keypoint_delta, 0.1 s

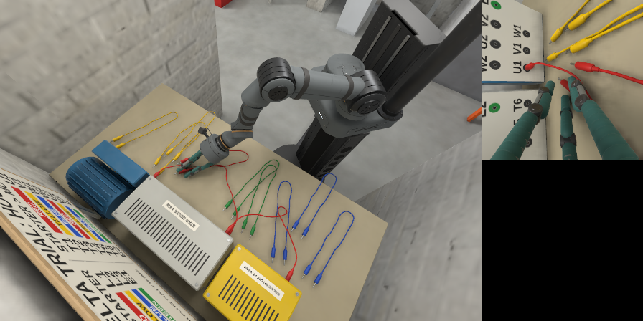R -209 808 355, -77 57 -28, -3 41 91, 30. Base. Camera 831, 2 90 45, 100 -3 0

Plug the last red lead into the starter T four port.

R500504500501500497502503505 B500500500
